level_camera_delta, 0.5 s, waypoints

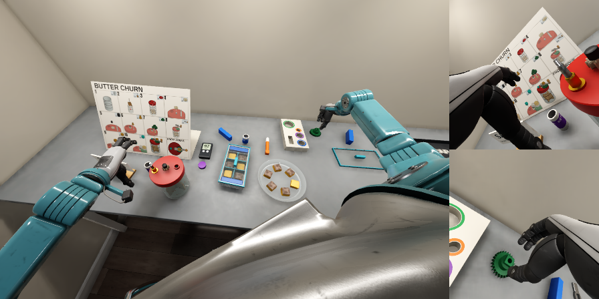R 479 498 564, 0 100 0, 33 0 94, 44, tips 15 17 125, 24 77 126, 7 76 126. L -313 427 282, -5 90 43, 10 44 -89, 96, tips 16 25 116, 21 -119 116, 4 -119 117. Base. Head -27 51. Camera 569, 0 78 62, 100 0 0

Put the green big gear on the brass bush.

R500545499500500500501t500499500i500500500m500500500 Lt499500500i500499499m499501500 B500500500
